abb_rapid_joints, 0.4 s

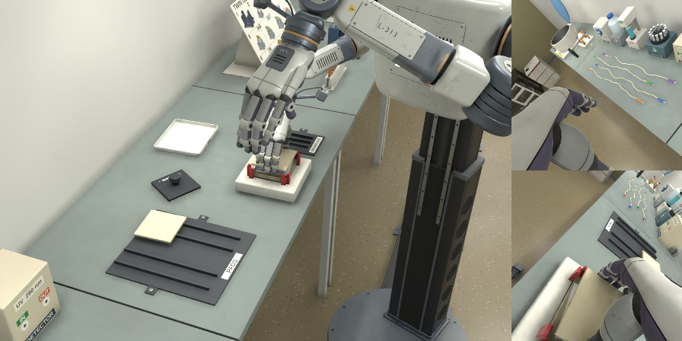R joints -59 13 33 133 62 -51 -47, 196 -345 79, 3 1 -100, 93 36 3, 96, tips 15 -12 123, 21 100 125, 4 100 125, -12 100 122, -28 94 108. L joints 99 10 -69 78 60 -98 60, 625 -14 517, 0 0 -100, -100 0 0, 96, tips 15 12 123, 21 -106 124, 4 -106 125, -13 -107 122, -28 -104 102. Torso joints 856. Base. Camera 1282 550 1051, -60 -54 -58, -66 75 -2
T_ROB_R: MoveAbsJ [-59.3,12.6,32.9,132.7,61.9,-51.3,-46.8], vmax, fine, tool0;
T_ROB_R: g_MoveTo 96.0;
T_ROB_R: Set_thumb [14.6,-11.6,122.6];
T_ROB_R: Set_index [20.8,99.7,124.6];
T_ROB_R: Set_middle [4.4,99.8,124.9];
T_ROB_R: Set_ring [-12.5,100.2,121.7];
T_ROB_R: Set_little [-28.2,93.7,107.6];
T_ROB_L: MoveAbsJ [99.5,10.3,-68.8,77.6,59.9,-98.1,60.0], vmax, fine, tool0;
T_ROB_L: g_MoveTo 96.0;
T_ROB_L: Set_thumb [15.1,12.0,123.1];
T_ROB_L: Set_index [21.1,-105.7,124.2];
T_ROB_L: Set_middle [4.0,-106.2,125.3];
T_ROB_L: Set_ring [-12.5,-106.9,121.5];
T_ROB_L: Set_little [-28.1,-104.4,102.2];
Set_torso [856.3];
Set_base [0.0,0.0,0.0];

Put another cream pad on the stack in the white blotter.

T_ROB_R: MoveAbsJ [-58.3,12.3,31.0,130.0,61.3,-49.6,-48.6], vmax, fine, tool0;
T_ROB_R: g_MoveTo 81.4;
T_ROB_R: Set_thumb [14.1,-2.1,124.6];
T_ROB_R: Set_index [21.0,91.7,126.0];
T_ROB_R: Set_middle [4.8,96.8,125.0];
T_ROB_R: Set_ring [-12.0,97.2,122.5];
T_ROB_R: Set_little [-28.1,93.7,107.8];
